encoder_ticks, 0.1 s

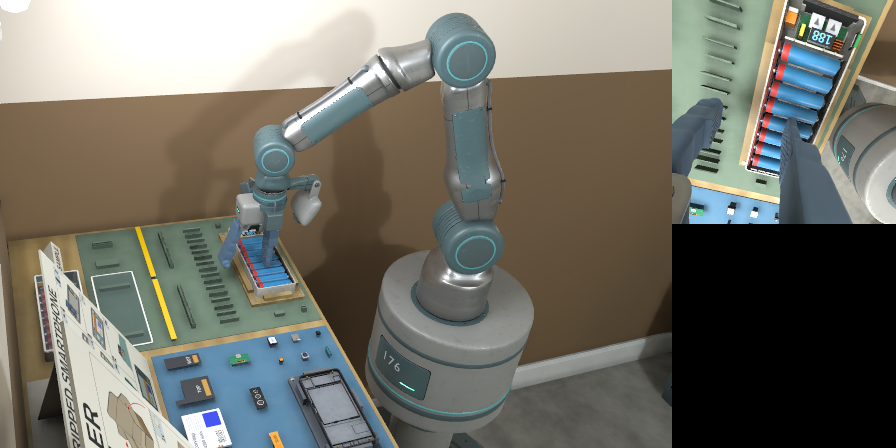R joints 36 10 122 0 48 -104, 364 -247 40, 1 -1 -100, -93 38 -1, 71. Torso joints 37. Base. Camera 1198 658 958, -63 -55 -55, -71 69 13
2462,2156,3432,2047,2599,861,71,37,0,0,2048

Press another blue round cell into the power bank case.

2461,2169,3443,2047,2577,862,71,36,0,0,2048
